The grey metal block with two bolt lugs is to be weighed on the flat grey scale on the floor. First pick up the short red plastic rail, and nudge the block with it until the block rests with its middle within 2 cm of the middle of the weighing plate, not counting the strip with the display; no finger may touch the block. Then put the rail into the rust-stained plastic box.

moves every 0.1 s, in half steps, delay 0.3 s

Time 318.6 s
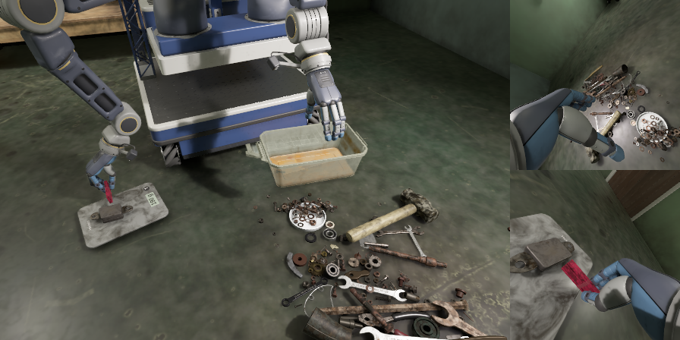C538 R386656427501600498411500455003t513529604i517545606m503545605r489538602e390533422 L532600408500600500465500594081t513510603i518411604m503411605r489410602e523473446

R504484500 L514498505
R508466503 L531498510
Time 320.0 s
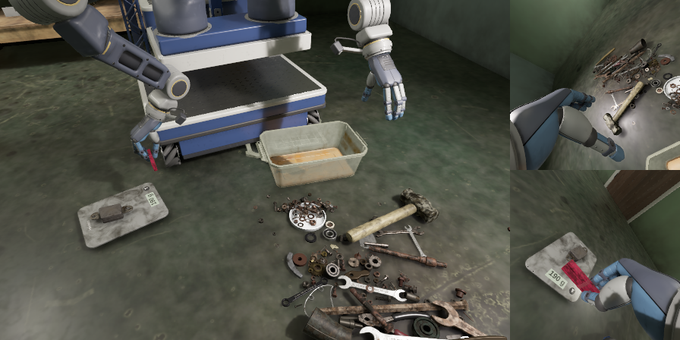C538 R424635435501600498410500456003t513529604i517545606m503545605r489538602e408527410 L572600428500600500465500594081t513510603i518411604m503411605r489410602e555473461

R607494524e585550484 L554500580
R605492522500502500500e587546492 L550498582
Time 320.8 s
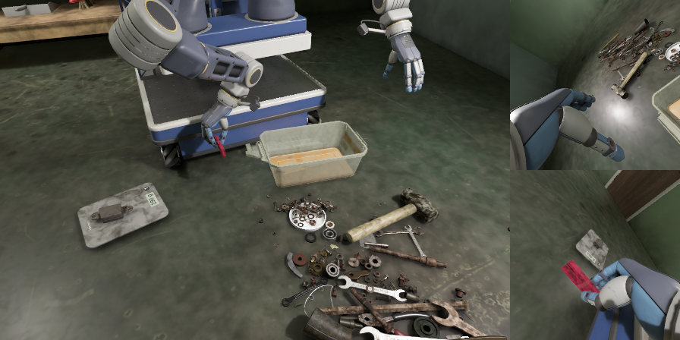C538 R470632445500600499409499460003t513529604i517545606m503545605r489538602e449545403 L595600464500600500465500594081t513510603i518411604m503411605r489410602e575473488

R605492524e580512528 L510498559
R605494524500502500500e588498532 L507498539
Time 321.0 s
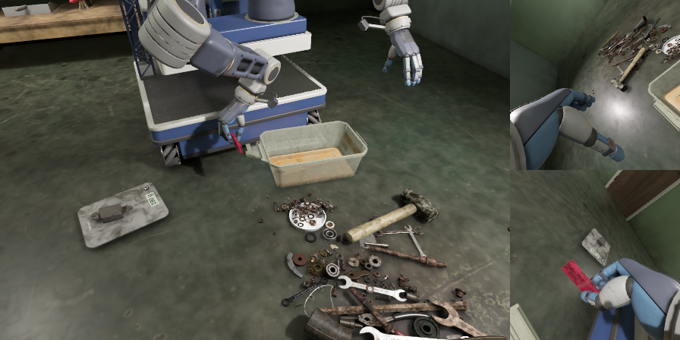C538 R482632448500600499408499460003t513529604i517545606m503545605r489538602e462545404 L598600473500600500465500594081t513510603i518411604m503411605r489410602e578473494

R605494524500502500500e597480539 L503500518
R605494522e587488542 L500500506
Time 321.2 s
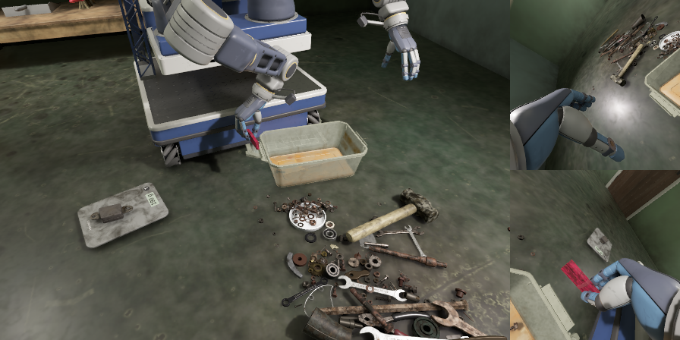C538 R494631450500600499408500461003t513529604i517545606m503545605r489538602e473545407 L599600481500600500465500594081t513510603i518411604m503411605r489410602e579473500

R605498522500502498500e571506543
R601508521e565518547
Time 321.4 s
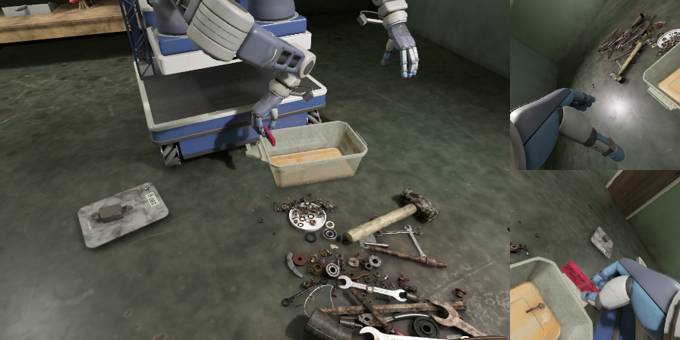C538 R505631453500600499408499462003t513529604i517545606m503545605r489538602e482545410 L600600485500600500465500594081t513510603i518411604m503411605r489410602e580474503

R585532518e558532550
R563560515500500500500e554532552 L500498500
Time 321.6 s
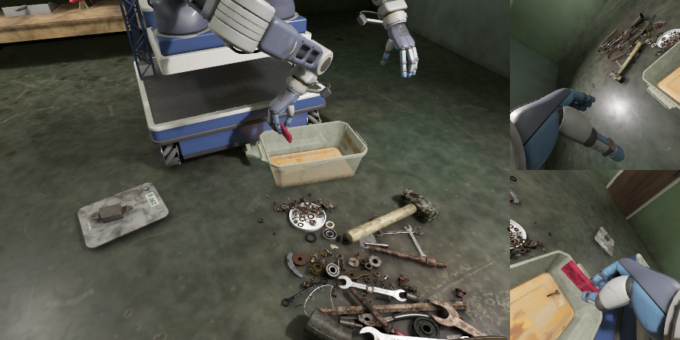C538 R517630456500600499407500462003t513529604i517545606m503545605r489538602e492543415 L600600485500600500465500594081t513510603i518411604m503411605r489410602e580474503

R535578509r500499499e541532545
R514584503e523540536
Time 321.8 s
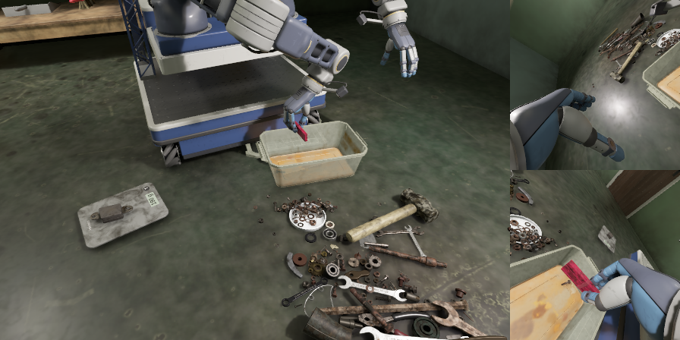C538 R528632458500600499407500463003t513529604i517545606m503545605r489538602e499545420 L600600485500600500465500594081t513510603i518411604m503411605r489410602e580474503

R502586500e510550529
R500580500m500496498r500501500e512542531
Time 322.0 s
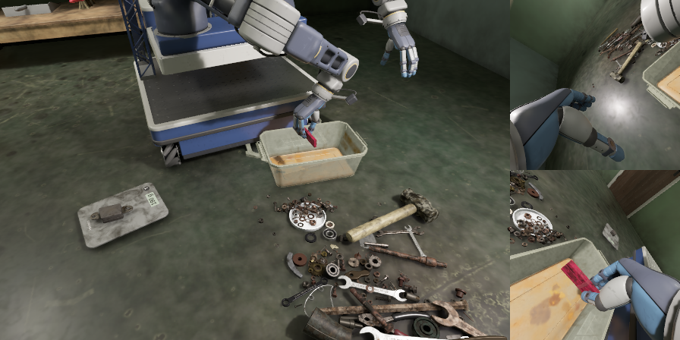C538 R534640459499600500407499463003t513529604i517545606m503545605r489538602e505549426 L600600485500600500465500594081t513510603i518411604m503411605r489410602e580474503

R498562500e516524529
R500544500e512516523
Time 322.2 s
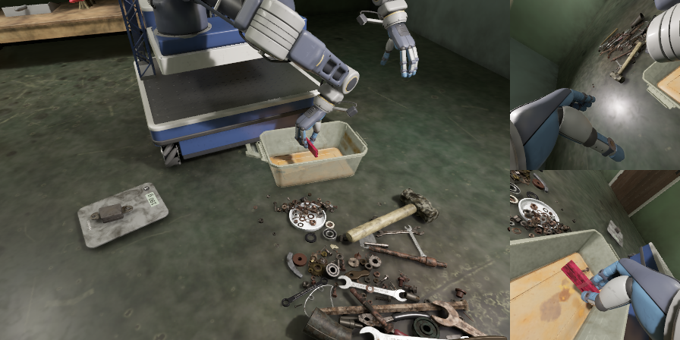C538 R535650460499600500407499463003t513529604i517545606m503545605r489538602e508553430 L600600485500600500465500594081t513510603i518411604m503411605r489410602e580474503

R500532500e509514517
R500522500e507508513
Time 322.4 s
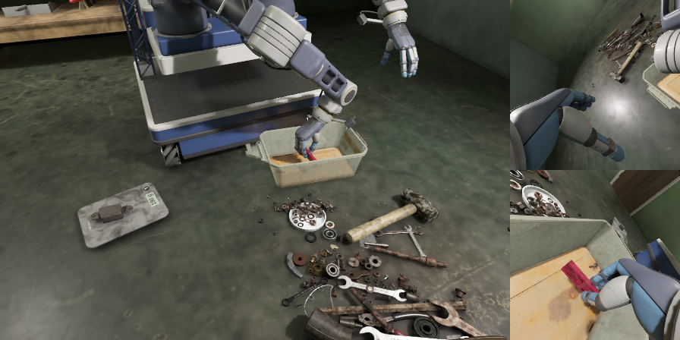C538 R535658460500600500407499463003t513529604i517545606m503545605r489538602e510558434 L600600485500600500465500594081t513510603i518411604m503411605r489410602e580474503

R500510500e505502508
hold
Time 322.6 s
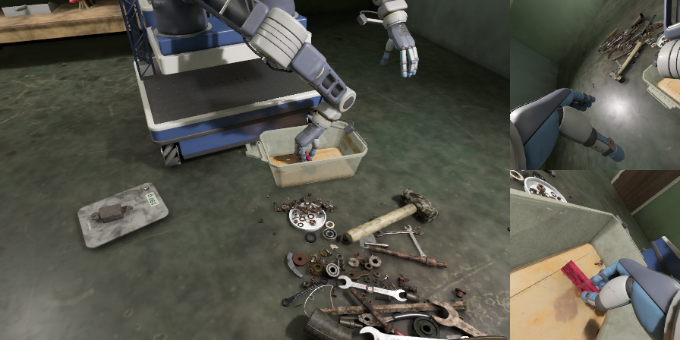C538 R534663460500600500407499463003t513529604i517545606m503545605r489539602e511560437 L600600485500600500465500594081t513510603i518411604m503411605r489410602e581474503

R500500500
hold
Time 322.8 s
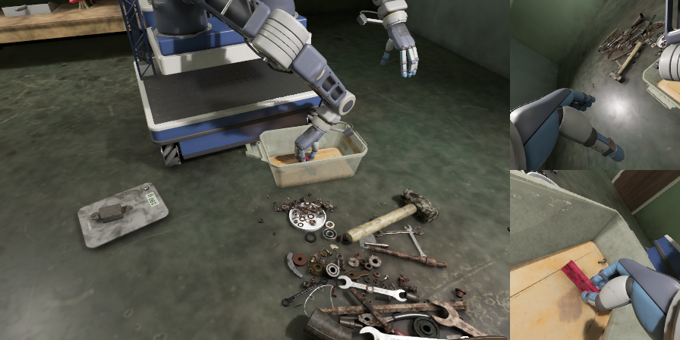C538 R535665460500600499407500463003t513529604i517545606m503545605r489539602e512561438 L600600485500600500465500594081t513510603i518411604m503411605r489410602e580474503

hold
hold
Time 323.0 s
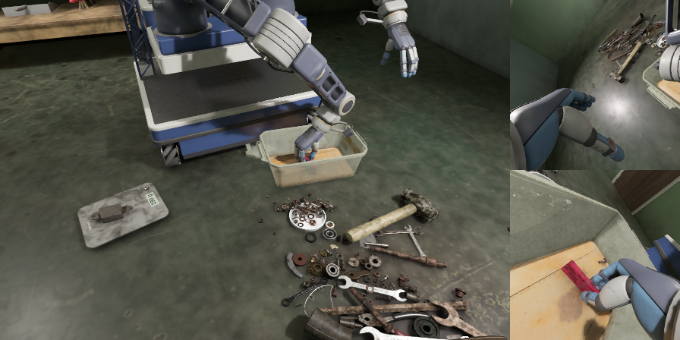C538 R535665460500600499407500463003t513529604i517545606m503545605r489539602e512561438 L600600485500600500465500594081t513510603i518411604m503411605r489410602e581474503

L500496500
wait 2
Rt502514495r501499500
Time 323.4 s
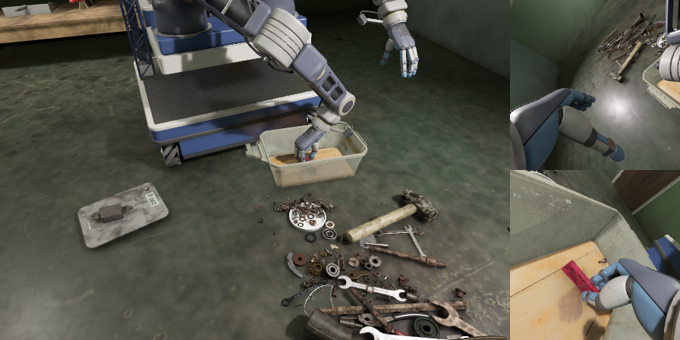C538 R535665460500600499407500463003t513529604i517545606m503545605r489539602e512561438 L600600485500600500465500594081t513510603i518411604m503411605r489410602e581474503

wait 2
Rt501507498i500495498m500498499r500499500
Rt499500500i500500501m500500501r499500500
Rt500498500i500502500m500502500r499503500
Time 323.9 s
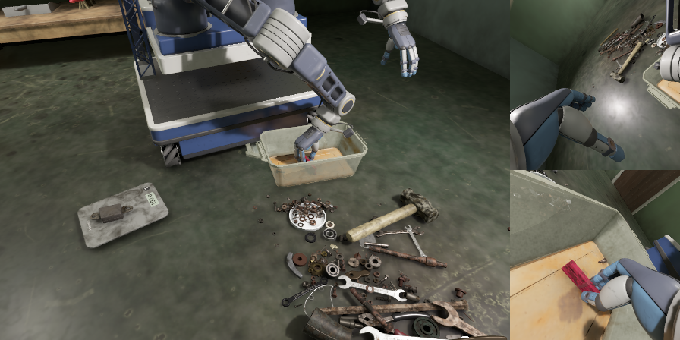C538 R535665460500600499407500463003t513529604i517545606m503545605r490539602e512561438 L600600485500600500465500594081t513510603i518411604m503411605r489410602e581473503

Rt500496500i500504500m500504500r499507501
Rt500490500i500514500m500515501r499514500
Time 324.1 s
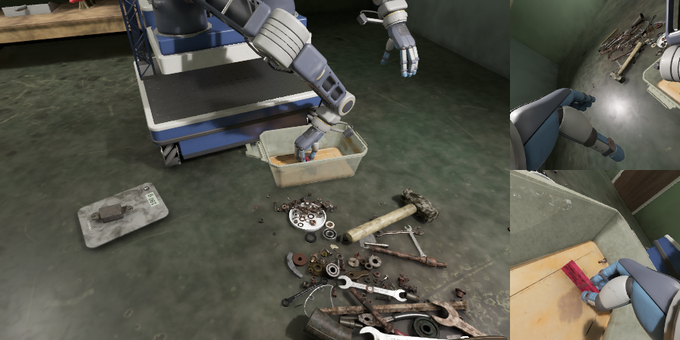C538 R535665460500600499407500463004t513528604i517545606m503545605r490539602e512561438 L600600485500600500465500594081t513510603i518411604m503411605r489410602e581473503

Rt500482500i500518499m500517499r499523500
Rt500489500i500518499m500514499r501518500
